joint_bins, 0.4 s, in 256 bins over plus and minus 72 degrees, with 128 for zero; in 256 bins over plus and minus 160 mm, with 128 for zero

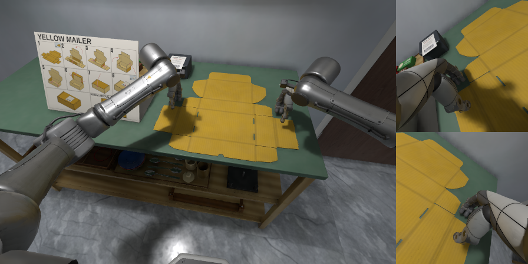R joints 53 52 -55 99 53 -74 59, 704 -250 40, -21 8 -97, 98 -5 -21, 53, tips 13 16 134, 25 86 135, 6 86 135, -11 86 131. L joints 49 33 -38 91 42 -86 45, 727 177 40, -21 -6 -98, -98 5 21, 53, tips 13 -16 134, 25 -85 135, 6 -86 135, -11 -86 131. Torso joints 627. Base. Camera 133 9 562, 64 8 -76, 12 -99 0

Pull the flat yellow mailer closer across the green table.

126 127 127 126 126 130 128 130 128 128 128 128 128 128 128 128 128 128 128 128 126 127 127 126 126 131 128 131 128 128 128 128 128 128 128 128 128 128 128 128 128 128 128 128
